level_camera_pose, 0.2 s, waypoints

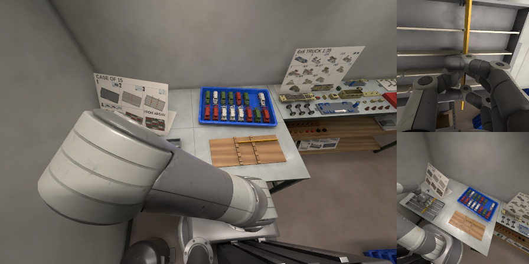R -230 696 301, 18 98 2, 98 -18 7, 0, tips 0 -8 175, 30 -19 145, 0 14 178, -30 -20 145. Base. Head -5 57. Camera 771, 0 84 54, 100 0 0
R442674325518598502598482507000t500500500i500500500m500500500r500500500 B500500500 E500500

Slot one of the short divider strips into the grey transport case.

R442675325517599501598483508000t500504498m500496498
